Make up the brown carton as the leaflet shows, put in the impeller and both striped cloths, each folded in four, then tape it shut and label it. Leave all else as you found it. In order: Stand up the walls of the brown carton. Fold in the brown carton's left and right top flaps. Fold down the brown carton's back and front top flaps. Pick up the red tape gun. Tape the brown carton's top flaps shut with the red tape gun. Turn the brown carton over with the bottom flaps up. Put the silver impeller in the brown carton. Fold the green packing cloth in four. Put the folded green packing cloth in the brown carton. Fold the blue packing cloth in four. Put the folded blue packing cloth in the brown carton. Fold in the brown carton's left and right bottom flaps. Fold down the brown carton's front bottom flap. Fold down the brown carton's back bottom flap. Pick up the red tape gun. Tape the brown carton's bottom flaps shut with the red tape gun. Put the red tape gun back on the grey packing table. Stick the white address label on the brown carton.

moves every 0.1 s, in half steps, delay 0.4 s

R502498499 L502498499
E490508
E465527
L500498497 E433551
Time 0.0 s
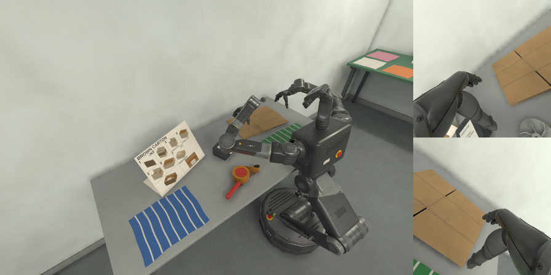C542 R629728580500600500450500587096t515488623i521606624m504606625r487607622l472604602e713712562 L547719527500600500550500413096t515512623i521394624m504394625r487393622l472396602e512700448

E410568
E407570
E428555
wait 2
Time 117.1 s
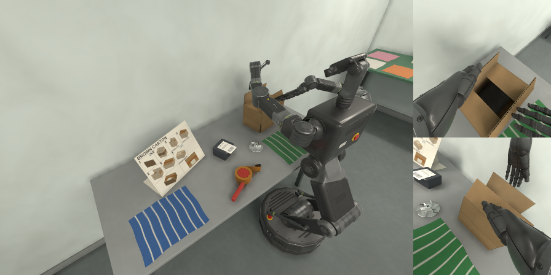C542 R628715549488598484417499555029t556604575i527644597m504653603r482645598l460623585e730690544 L588696582544586476524462411029t555396574i526356597m504347602r483356598l461379588e563657494

hold
R493498506502496501500 L501498494
R489500515504494502500 L504500491
R487500520505494504500 L504502491e488496492
R486500518505494504500 L504502491
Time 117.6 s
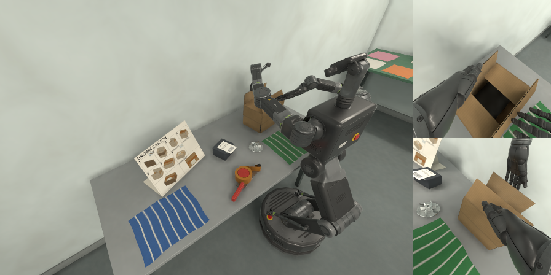C542 R628715549488598484417499555030t556604575i527644597m504654602r482645598l460623585e730690544 L590700584544586476524463411029t555396574i526356597m504347602r483356598l461379588e567659495

R487506514505496504500m500501498 L504500491l500499498
R487510509505498502500 Ll500499498
R488518508505500502500m499504496 L510500493i501501501
R488520508505500502500m499504496r499501498 L512500492l501500499
R488522508504500502500m498504495 Li502503503l502503502
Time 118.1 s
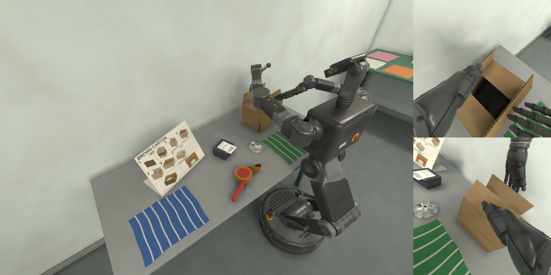C542 R626715553486598486414495552029t556604575i527644597m505651605r482644598l460623585e729691544 L590700583543587476525463410030t555396574i526356596m504347602r483356598l460377586e565658494

R488524508504498502500 L513498491i502504504l503503502
R486528507503500499500m497505494r499500500 L515498491i503504504m500501500l503503502
R488532508503500499500m496503497r499500500 L518498490i503503504l503503502
R486534507503500499500r500499501e492508499 Li503505507l504502501
R488534508503500499500m496503497r501500500e493508497 Li504506507l504502501
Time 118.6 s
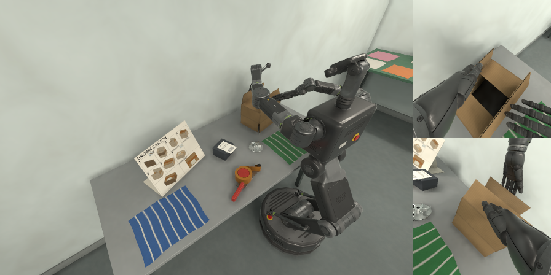C542 R624718556480598494415486551028t556604575i527644597m506651604r483644597l460623585e730693543 L589701583543587477526463411031t555396574i525354594m504346601r483356598l458376583e564659494

R488534508502500496500m495502497 L522500490i504506508l504502500
R485536509500500496500m495502497r500501500 Li505508509r500499500l504501500
R487534509501500494500m494500500 Li505507509m501501502l503501499
R488534508500500496500m493499502r499499501 L520500489i505509512m501501502l501501500
R490536508500500496500m492497504 L521500487i506509511m501501502r501505506
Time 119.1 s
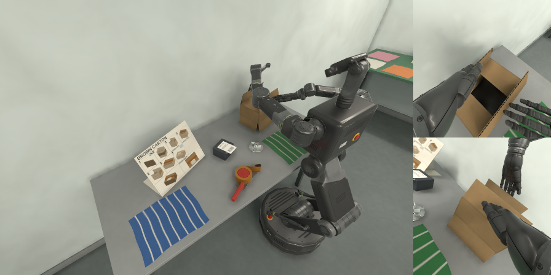C542 R622722557471596503417474549030t556604575i527644597m506655601r483644597l460623585e733695540 L588700583543587477526463411031t555396574i525353592m504347601r483355598l458374582e563658494

R490536508498500495500m492498503 Li506512514m501503504r501506507l500501502
R488536508499500493500m492497504r499496504 L521502487i506512514m502504505l500501502
R487536509497500492500m492496505r499496505 Li506513514r501504504l499501503
R490530508m493494508r499496505 Li507513514m502504505r501503504l499502503
R492524507m494493509r500495507 Li507514514
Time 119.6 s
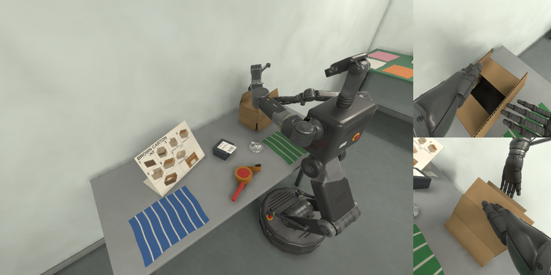C542 R620727558465593511419464546032t556604575i527644597m506659595r483648593l460623585e735699536 L589700583544587478527464411034t555396574i525351589m504344599r482352594l462375581e563658494

Rm494492511r500493508 Li507514514
Rm494490512r500493509 Li507514514l499501502
Rm494490512r500492510 Li507514513r500502502l499501502
R493514506m495491511r500492510 L521504487m501502502
R496508505m495490511r501490511 L516502490i507512511l499502502
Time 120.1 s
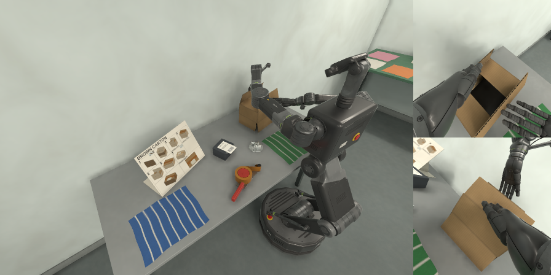C542 R619730559460590517421457544033t556604575i527644597m504660593r482650590l460623585e736703533 L589700583544587479528464411031t555396574i526353592m504346602r482355598l461376583e562658493

R497500503m495490510r501489512 L510500492i507513511
R497496501m495490509r501490511 L506498492i507512511m500503503l499503503
R498492499m496493506r501491509 L503496493r500501501
R501490498m496495503r501494506 L499494493i506512511l500502503
R505492494489502486500m496497502r501500500 L507494490i505513512r500500499l500501502
